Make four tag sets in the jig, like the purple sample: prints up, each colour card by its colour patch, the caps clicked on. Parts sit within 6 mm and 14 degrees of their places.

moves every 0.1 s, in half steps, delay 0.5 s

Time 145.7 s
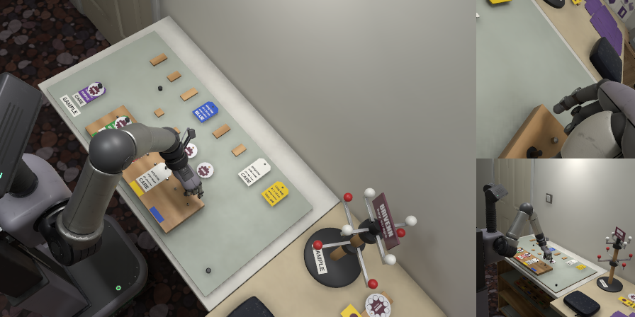C565 R505811368501600501563500422043t513501604i513577605m505537562r492534556e463709347

R619500547503500493500
R614506546505500492500
R604514541
R580522532503498493500
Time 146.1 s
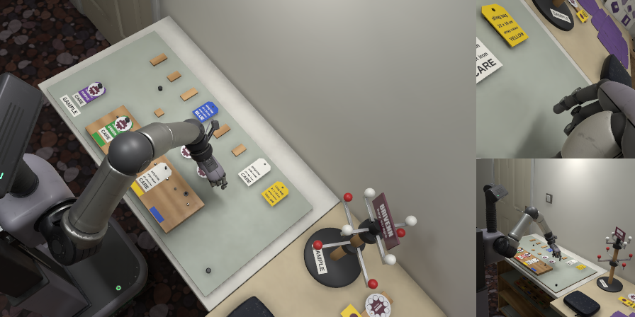C565 R523810376503600502563499422043t513501604i513577605m505537562r492534556e471715350

R556526523
R532520514501500495500
hold
R504504502501500497500
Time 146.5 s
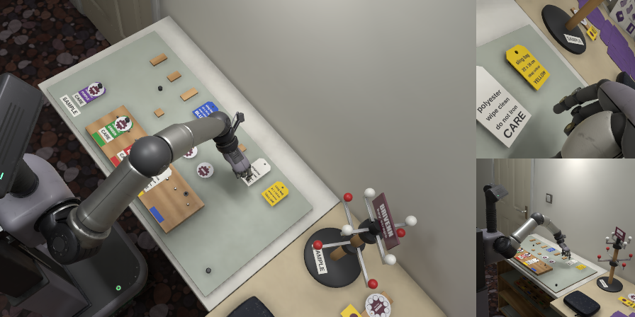C565 R543810383506600503563499422043t513501604i513577605m505537562r492534556e481727353

R498500501
hold
hold
hold
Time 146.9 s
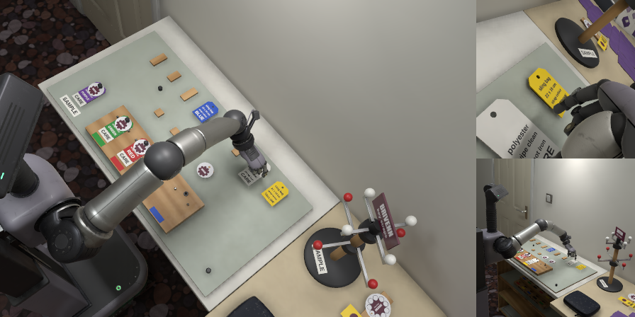C565 R554814387508600504563498422043t513501604i513577605m505537562r492534556e486737355

hold
hold
R496496500
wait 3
R497514499
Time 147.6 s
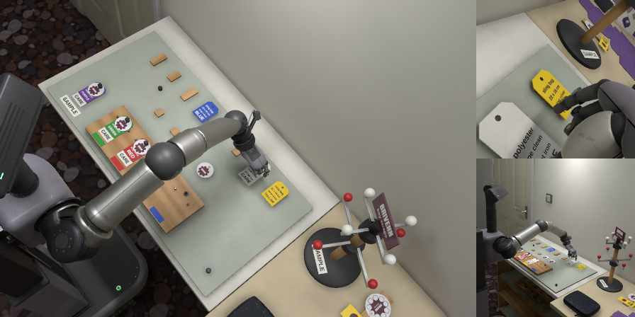C565 R554815388509599505563498422043t513501604i513577605m505537562r492534556e486739356

R498530501
R498544501
R498546501
R497540499
R497530499
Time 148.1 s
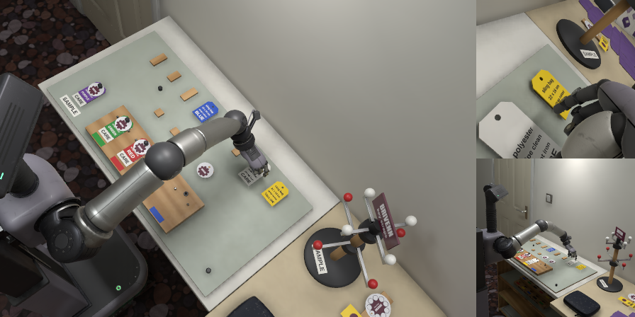C565 R554815388509599505563498422043t513501604i513577605m505537562r492534556e486738356

R497518499
hold
hold
hold
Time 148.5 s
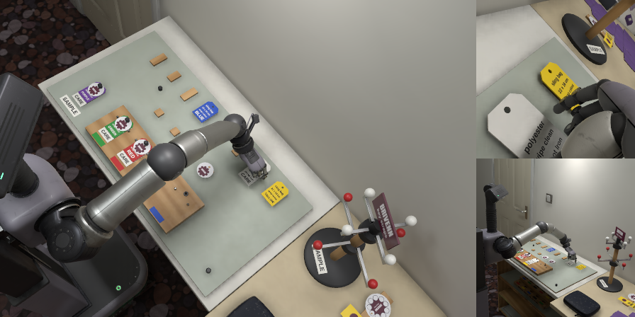C565 R554821388509599505563498422043t513501604i513577605m505537562r492534556e487742357

hold
Rt500505500i500494500
hold
hold
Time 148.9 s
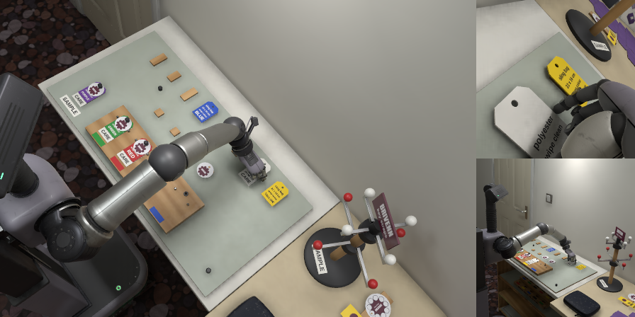C565 R554824388509599505563498422043t513501604i513577605m505537562r492534556e488744357

Rt500504500i500496500
Rt500504500
Rt500504500
Rt500501500i500497500
Rm500500499r500500499
R497496499r500500498
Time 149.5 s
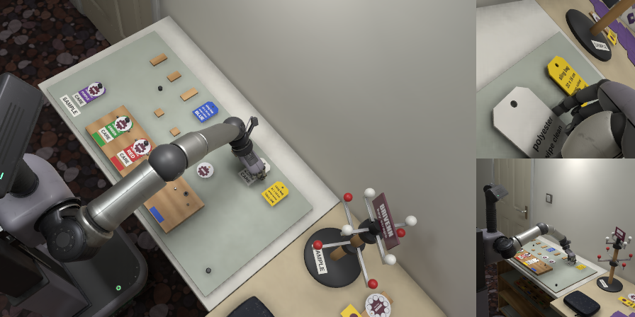C565 R554824388509599505563498422037t513505604i513572605m505537562r492534556e488744357

R498490501i500498500
R498482501m500500499e493490504
R498470501
R491456496t500503500i500498500
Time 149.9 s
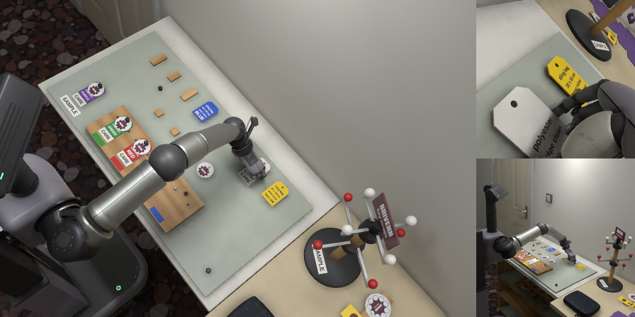C565 R554824388509599505563498422035t513506604i513570605m505537562r492534556e488744357

R480442491
R455438480
R423444465
R396460451
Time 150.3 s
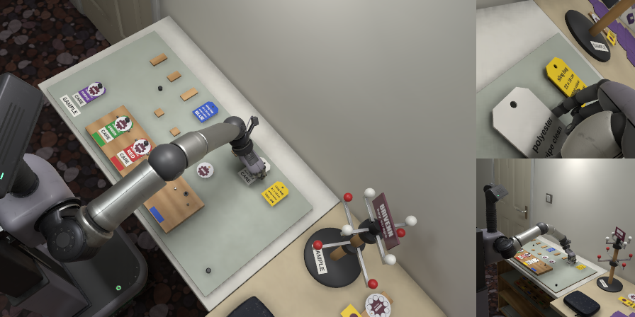C565 R554823388509599505563498422035t513505604i513570605m505537561r492534554e488744357

R377476443e432400476
R370488438e425412480
R367494438e422422484
R366498436e421430482
